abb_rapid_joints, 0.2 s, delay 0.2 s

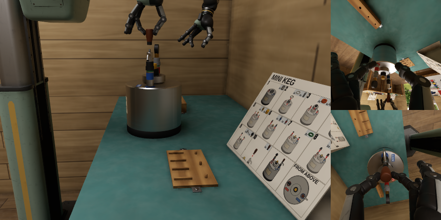R joints 122 22 -105 129 -68 23 27, 369 -54 403, -3 1 -100, -99 17 3, 19, tips 0 -20 144, 23 77 145, 0 17 145, -23 78 145. L joints 110 22 -142 58 -65 65 -101, 605 254 346, -31 -32 -89, 71 -70 0, 42, tips 0 31 145, 23 -102 129, 0 -29 147, -23 -101 131. Torso joints 826. Base. Camera 355 -1030 388, 7 96 -28, 100 -7 0
T_ROB_R: MoveAbsJ [122.2,21.6,-105.1,128.8,-68.1,22.9,27.2], vmax, fine, tool0;
T_ROB_R: g_MoveTo 19.3;
T_ROB_R: Set_thumb [0.0,-19.6,144.0];
T_ROB_R: Set_index [23.0,77.2,145.1];
T_ROB_R: Set_middle [0.0,17.4,145.4];
T_ROB_R: Set_ring [-23.0,78.5,145.0];
T_ROB_L: MoveAbsJ [109.9,21.5,-142.4,57.7,-65.3,64.9,-101.0], vmax, fine, tool0;
T_ROB_L: g_MoveTo 42.2;
T_ROB_L: Set_thumb [0.0,30.6,144.8];
T_ROB_L: Set_index [23.0,-102.4,129.1];
T_ROB_L: Set_middle [0.0,-29.3,146.6];
T_ROB_L: Set_ring [-23.0,-100.7,130.9];
Set_torso [825.5];
Set_base [0.0,0.0,0.0];

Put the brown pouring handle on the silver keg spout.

T_ROB_R: MoveAbsJ [120.6,21.3,-106.0,129.1,-67.4,20.1,27.6], vmax, fine, tool0;
T_ROB_R: g_MoveTo 4.8;
T_ROB_R: Set_thumb [0.0,-5.3,138.6];
T_ROB_R: Set_index [23.0,77.3,145.0];
T_ROB_R: Set_middle [0.0,-3.8,136.3];
T_ROB_R: Set_ring [-23.0,78.2,145.2];
T_ROB_L: g_MoveTo 42.6;
T_ROB_L: Set_thumb [0.0,31.5,144.8];
T_ROB_L: Set_index [23.0,-102.4,129.0];
T_ROB_L: Set_ring [-23.0,-102.9,128.9];
Set_base [-0.1,-0.1,0.0];
